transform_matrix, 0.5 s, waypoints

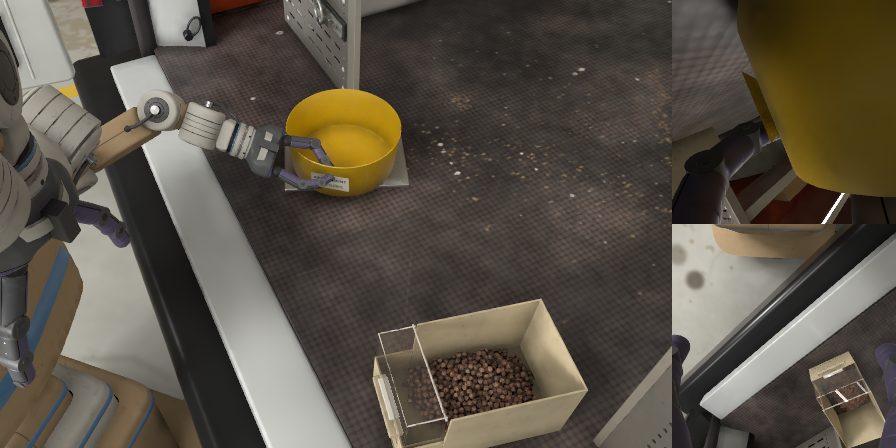R 280 49 424, 0 0 -100, 0 100 0, 126, tips 0 -74 146, 0 74 147. L 321 580 76, 90 19 -38, 0 89 45, 0, tips 0 8 145, 0 -5 146. Camera 597 -159 888, -21 60 -77, 94 33 -1
right matrix: -1.000 0.000 -0.003 0.280 0.000 1.000 -0.001 0.049 0.003 -0.001 -1.000 0.424; gripper: 0.126; thumb: 0.000 -0.074 0.146; index: 0.000 0.074 0.147
left matrix: -0.426 -0.001 0.905 0.321 0.404 0.894 0.191 0.580 -0.810 0.447 -0.380 0.076; gripper: 0.000; thumb: 0.000 0.008 0.145; index: 0.000 -0.005 0.146

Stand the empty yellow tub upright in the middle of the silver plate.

right matrix: -1.000 -0.001 -0.002 0.280 -0.001 1.000 0.000 0.049 0.002 0.000 -1.000 0.424
left matrix: -0.426 -0.001 0.905 0.320 0.404 0.895 0.190 0.579 -0.810 0.446 -0.381 0.106; gripper: 0.026; thumb: 0.000 0.029 0.146; index: 0.000 -0.027 0.146
